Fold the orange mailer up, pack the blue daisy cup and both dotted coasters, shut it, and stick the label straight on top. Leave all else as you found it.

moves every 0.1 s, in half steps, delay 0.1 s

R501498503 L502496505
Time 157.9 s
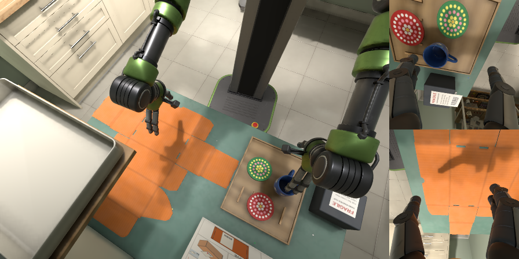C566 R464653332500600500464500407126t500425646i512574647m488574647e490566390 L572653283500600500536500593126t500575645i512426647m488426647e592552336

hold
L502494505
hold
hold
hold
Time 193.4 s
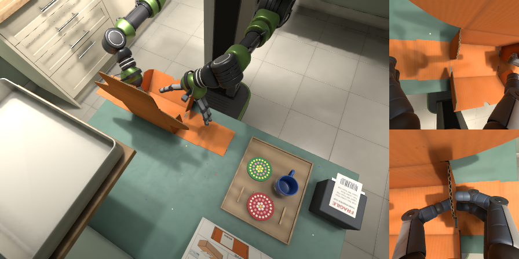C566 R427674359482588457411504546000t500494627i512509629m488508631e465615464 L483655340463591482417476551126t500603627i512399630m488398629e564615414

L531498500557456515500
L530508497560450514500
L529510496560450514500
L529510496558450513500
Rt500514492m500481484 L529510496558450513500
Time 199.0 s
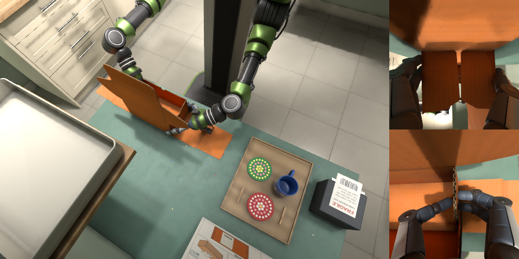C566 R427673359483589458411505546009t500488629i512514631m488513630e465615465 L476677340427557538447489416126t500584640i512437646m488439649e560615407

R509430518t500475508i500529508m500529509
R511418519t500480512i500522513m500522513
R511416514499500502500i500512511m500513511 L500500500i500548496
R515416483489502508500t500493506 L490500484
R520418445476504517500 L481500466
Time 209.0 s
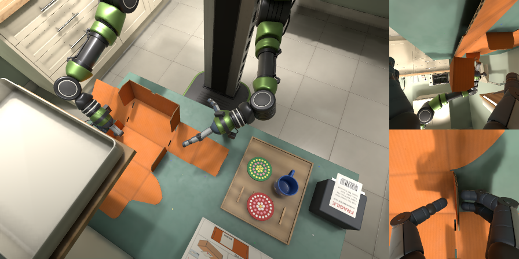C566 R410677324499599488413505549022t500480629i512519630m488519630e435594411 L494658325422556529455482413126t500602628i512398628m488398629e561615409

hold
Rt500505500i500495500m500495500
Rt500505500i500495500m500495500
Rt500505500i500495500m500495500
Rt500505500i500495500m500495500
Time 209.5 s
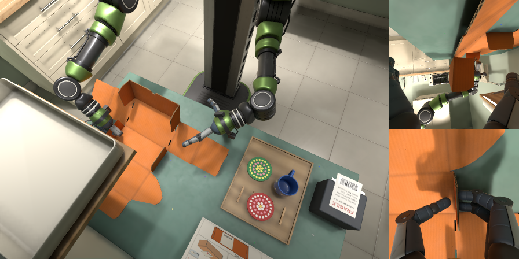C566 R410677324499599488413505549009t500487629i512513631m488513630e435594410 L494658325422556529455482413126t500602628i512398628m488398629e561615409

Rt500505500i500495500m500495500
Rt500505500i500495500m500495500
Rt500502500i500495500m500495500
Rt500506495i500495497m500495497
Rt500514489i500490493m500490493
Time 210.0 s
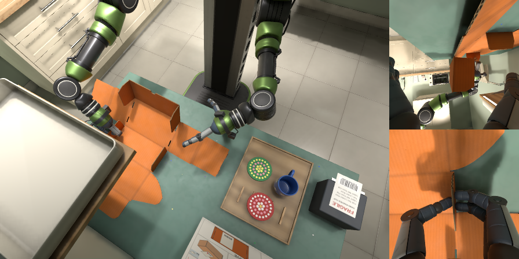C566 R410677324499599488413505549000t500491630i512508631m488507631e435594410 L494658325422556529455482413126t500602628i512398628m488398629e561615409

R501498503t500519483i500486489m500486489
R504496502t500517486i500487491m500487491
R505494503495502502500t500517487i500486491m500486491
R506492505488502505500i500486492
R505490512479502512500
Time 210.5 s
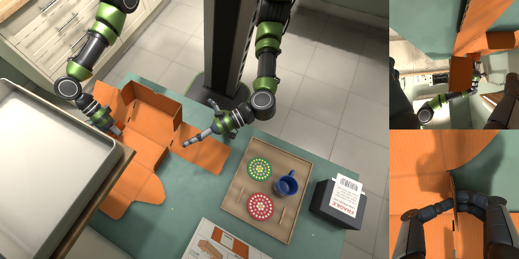C566 R410677324498599487413505549000t500493627i512507629m488507630e435595411 L494658325422556529455482413126t500602628i512398628m488398629e561615409

R505486516471500517500
R505482522462498522500
R504480524457498523500
R504480529452498525500
R505482530448498528500
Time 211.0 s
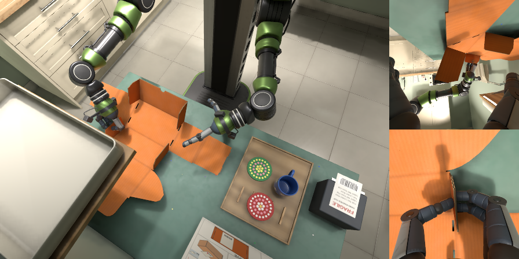C566 R411673327485592463412505548000t500493627i512507630m488507630e444606427 L494658325422556529455482413126t500602628i512398628m488398629e561615409

R506484532448496528500
R506488532451496527500
R508490529454498524500
R507494521466500519500
R505498513t500516489i500486491m500486491
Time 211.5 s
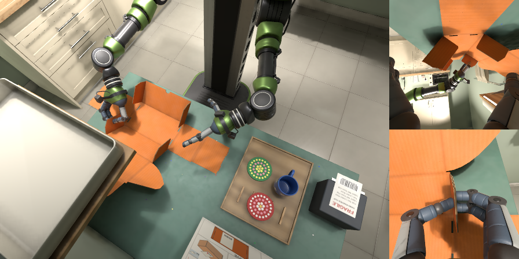C566 R412670332470569434411504545000t500493627i512507630m488506630e455614448 L494658325422556529455482413126t500602628i512398628m488398629e561615408

hold
R501500503497500501500
hold
R501498503
hold
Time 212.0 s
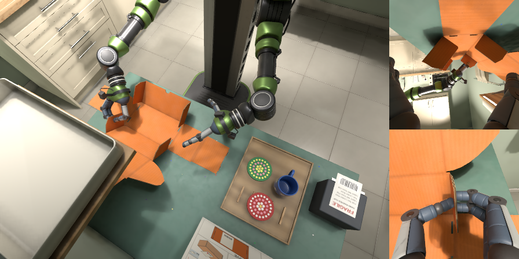C566 R412670333468564430411503545000t500493627i512507630m488506630e457614451 L494658325422556529455482413126t500602628i512398628m488398629e561615408

R506498505494500504500 L501498503
R514496512485500508500
R523498521479500512500
R529500528479500512500
R529506532485502508500i500485490
R528510534
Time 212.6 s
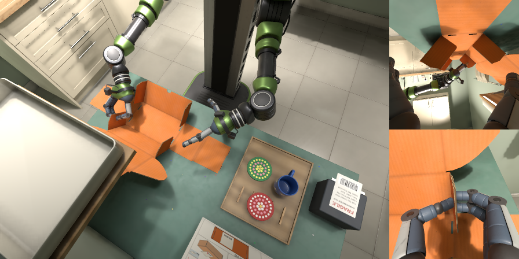C566 R415669335464555425411503545000t500493627i512507630m488507630e461615457 L494658325422556529455482413126t500602628i512398628m488398629e561615408

R525516535503500499500
R521522535512500495500
R520528532522498487500
R519532529532500480500t500515490i500486492m500485489
R515530523540500478500
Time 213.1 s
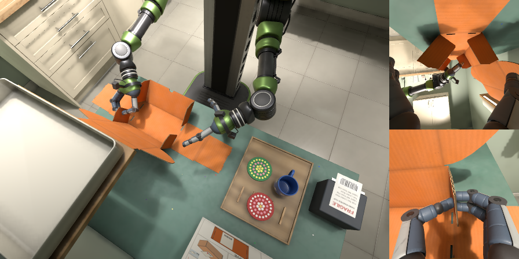C566 R419670341464556426411502545000t500494627i512507628m488507631e464615463 L494658325422556529455482413126t500602628i512398628m488398629e561615408

R512528517546500476500m500483487
R505522512549500473500
R503518508552500472500t500513492m500482485
R500514504543500477500
R500514504528500485500t500513493m500481484
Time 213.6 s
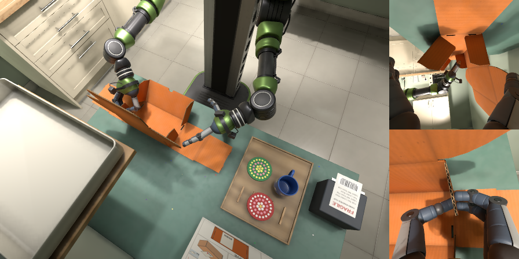C566 R421674345475580446411504546000t500495626i512507629m488509632e461615457 L494658325422556529455482413126t500602628i512398628m488398629e561615408

R502512505
Rt500512495
hold
hold
R506512501m500480483 L487522507
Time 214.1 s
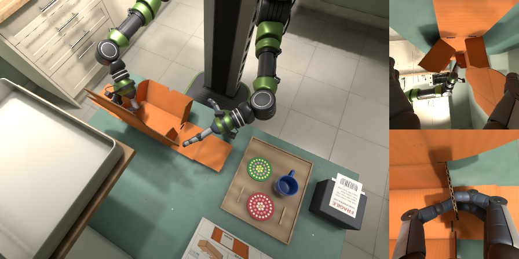C566 R421674345480587455412504547000t500494626i512507629m488509632e459614453 L494658325422556529455482413126t500602628i512398628m488398629e561615408

R510512498 L475544514500502500500
R513510497 L465562521
R513510497 L462564522499502502500
L462566522500502500500
R506512501i500485492m500480482 L465562521500502500500
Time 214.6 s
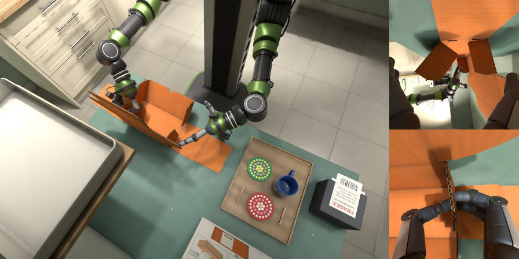C566 R423674345480587455412504547000t500494627i512508629m488508632e459614453 L489667328422556530454482413126t500602628i512398628m488398629e560615407

L477544515
hold
hold
hold
L485504495502496501500
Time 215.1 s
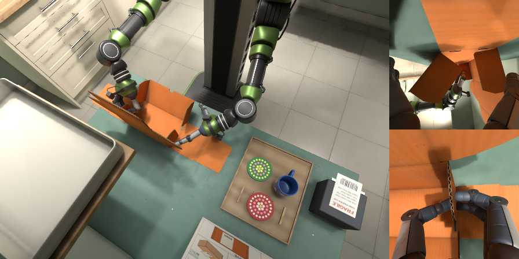C566 R423674344480587455412504547000t500494627i512508629m488508631e459614453 L484675331423555530453482414126t500602628i512398628m488398629e560615406

Rt500513494m500480481 L472510488502494501500
L461514485503492499500
L459514484503492499500
L462510490504502497500
L469506496502514496500
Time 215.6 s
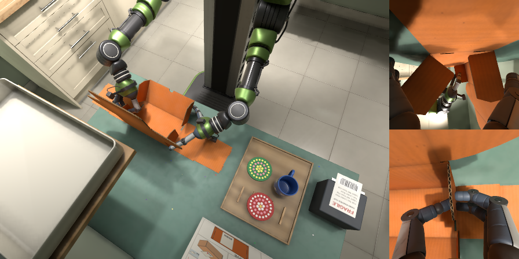C566 R423674344480587455412504547000t500494627i512508629m488508631e459614453 L478677329421555528457483411126t500602628i512398628m488398629e558615403

L478502505500524496500
L483502512499524497500
L489502513
L494500508500508500500
Rt500512495i500485493m500480480
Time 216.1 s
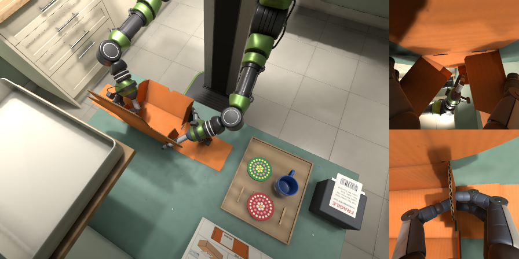C566 R423674344480587455412504547000t500494627i512508629m488508631e459614453 L474678329426556537446484417126t500603627i512398628m488398629e555614395

hold
Lt500501499
Lt500501500i500505503m500505503
L494502504t500499500i500513508m500513508
L493500501502504496500t500498501i500513508m500513508
L494500499i500512508m500507505
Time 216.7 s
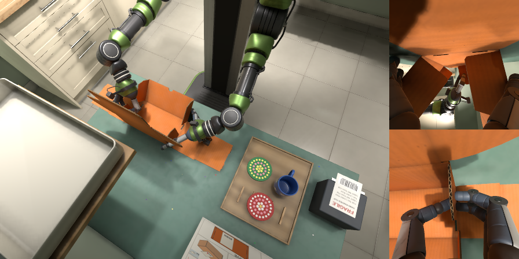C566 R423674345480587455412504547000t500493628i512508629m488508630e459614453 L474678330426556538446484417126t500604626i512406634m488405633e555614395

L494500499i500511507m500497498
L495498497i500512508
L493498496501502498500i500512507
L494498495i500511505
L495498493t500499501i500499500m500501501
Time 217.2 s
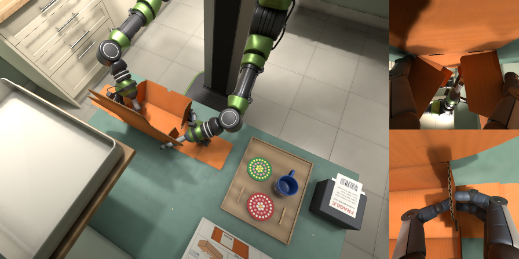C566 R423674345480587455412504547000t500493628i512508629m488508630e459614453 L473678329427557539445486418126t500600629i512421644m488404632e554613394

L495498493501500498500t500491507i500507503m500508505
L495498493t500480512i500518506m500517509
L494498495503500499500t500474514i500528508m500523512
L494498495503500499500i500528507m500517509
Rt500515491i500487493 L496498496t500474510i500533507m500518508
